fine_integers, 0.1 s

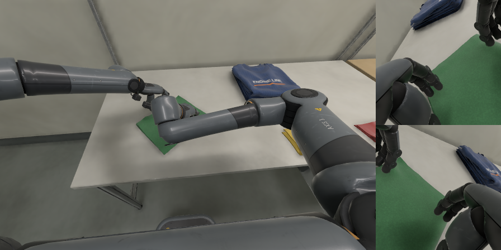R 508 -17 893, 7 2 -100, 76 -65 4, 63, tips 17 7 123, 27 86 124, 6 87 124, -16 86 121. L 621 86 891, -2 -6 -100, -58 82 -4, 63, tips 17 -7 124, 27 -86 124, 6 -87 125, -16 -86 121. Base. Head -5 52. Camera 125 -6 1365, 61 -5 -79, -9 -100 0
50847,-1727,89282,28392,13164,1180,6281,1687,710,12316,2716,8626,12448,560,8657,12445,-1614,8647,12085,62120,8586,89144,9398,-29560,794,6278,1722,-704,12363,2715,-8607,12439,560,-8656,12483,-1611,-8630,12120,0,0,0,-857,9086

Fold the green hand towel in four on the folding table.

50571,-1498,88964,28598,12805,1058,6234,1680,743,12316,2724,8606,12448,560,8638,12442,-1624,8705,12062,62110,8293,88825,9008,-29672,786,6250,1707,-650,12365,2722,-8586,12440,560,-8718,12416,-1632,-8693,12107,-2,0,-1,-857,9079
